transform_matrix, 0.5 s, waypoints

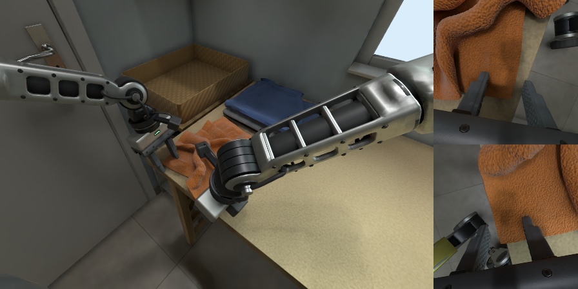R 323 76 17, 12 23 -97, 88 -47 0, 44. L 423 234 16, -5 -26 -97, -94 35 -4, 45. Base. Head 14 46. Camera 117 19 444, 67 17 -72, 24 -97 0
right matrix: 0.451 0.884 0.123 0.323 0.854 -0.467 0.228 0.076 0.259 0.002 -0.966 0.017; gripper: 0.044
left matrix: -0.344 -0.937 -0.052 0.423 -0.903 0.346 -0.255 0.234 0.257 -0.041 -0.965 0.016; gripper: 0.045
base: 0.000 0.000 0.000
head: 0.243 0.804

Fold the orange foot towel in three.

right matrix: 0.452 0.884 0.122 0.325 0.852 -0.468 0.235 0.075 0.265 -0.002 -0.964 0.016; gripper: 0.035
left matrix: -0.340 -0.938 -0.068 0.425 -0.904 0.346 -0.253 0.233 0.260 -0.025 -0.965 0.015; gripper: 0.038
head: 0.245 0.803
